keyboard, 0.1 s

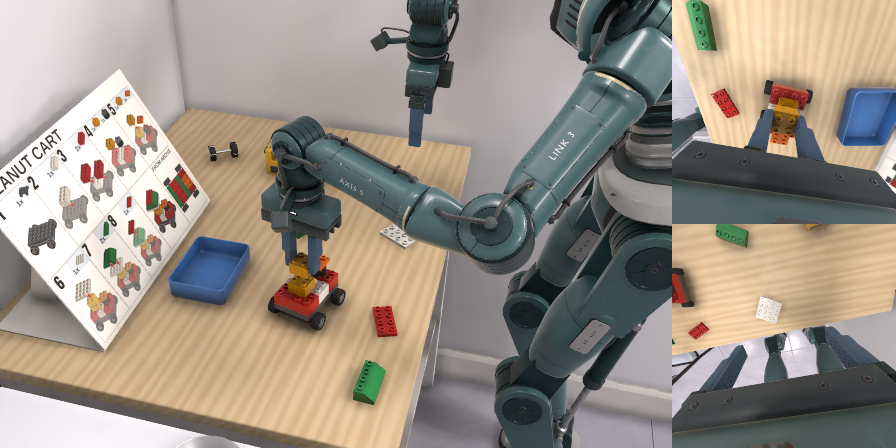R 152 626 1153, 0 100 0, 26 0 97, 110. L -47 727 895, 0 100 0, -88 0 48, 30. Base. Camera 840, 0 59 81, 100 -1 0

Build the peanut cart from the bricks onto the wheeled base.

L> f1 x12
